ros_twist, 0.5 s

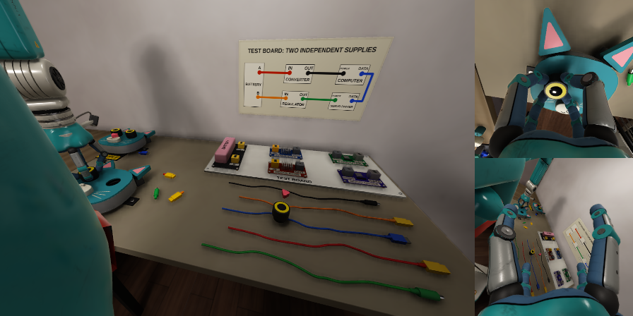R 288 -111 453, 2 98 -18, 99 -4 -11, 126, tips 0 -73 123, 72 0 123, 0 72 123, -72 0 123. L 93 572 66, -1 1 -100, 100 1 -1, 29, tips 0 23 122, 19 0 122, 0 -20 123, -24 0 123. Base. Head 46 31. Camera 138 65 309, 60 61 -52, 72 -70 0

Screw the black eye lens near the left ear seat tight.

right_twist: {linear: {x: 0.000, y: 0.000, z: 0.000}, angular: {x: 0.00, y: 0.00, z: 0.00}}
right_gripper: {position: 0.126}
right_thumb: {thumb_x: 0.000, thumb_y: 0.000, thumb_z: 0.000}
right_index: {index_x: 0.000, index_y: 0.000, index_z: 0.000}
right_middle: {middle_x: 0.000, middle_y: 0.000, middle_z: 0.000}
right_ring: {ring_x: 0.000, ring_y: 0.000, ring_z: 0.000}
left_twist: {linear: {x: 0.000, y: 0.000, z: 0.000}, angular: {x: 0.00, y: 0.00, z: -0.03}}
left_gripper: {position: 0.015}
left_thumb: {thumb_x: 0.000, thumb_y: 0.022, thumb_z: 0.014}
left_index: {index_x: 0.026, index_y: -0.002, index_z: 0.017}
left_middle: {middle_x: 0.000, middle_y: -0.035, middle_z: 0.021}
left_ring: {ring_x: -0.038, ring_y: -0.002, ring_z: 0.022}
cmd_vel: {linear: {x: 0.000, y: 0.000}, angular: {z: 0.000}}
head: {pan: 0.00, tilt: 0.00}
